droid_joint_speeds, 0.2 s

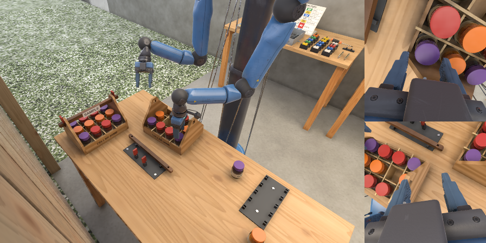R joints 38 -8 123 40 -102 -65, 418 -299 1076, 48 42 -77, 65 -76 0, 57. L joints -30 11 88 1 -98 -38, 447 0 951, 1 -1 -100, -93 -36 0, 57. Torso joints 845. Base. Camera 996 540 1759, -53 -50 -69, -69 72 1

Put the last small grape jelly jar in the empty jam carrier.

[0.00, 0.00, 0.01, 0.00, 0.00, 0.00, 0.39, 0.27, -0.02, 0.40, 0.18, -0.17, -0.24, 0.28, 0.000, 0.000, 0.000, 0.00]
